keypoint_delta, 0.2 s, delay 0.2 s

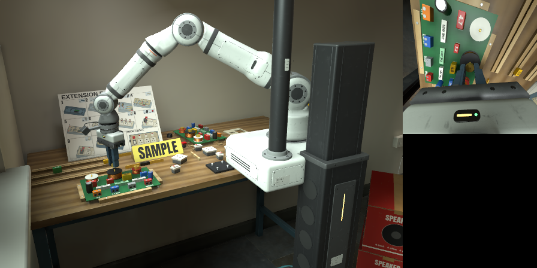R -330 473 1130, 1 100 0, -71 1 70, 20. Base. Camera 544, -1 31 95, 100 2 0

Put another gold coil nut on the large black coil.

R500506500485500513513500486 B500500500
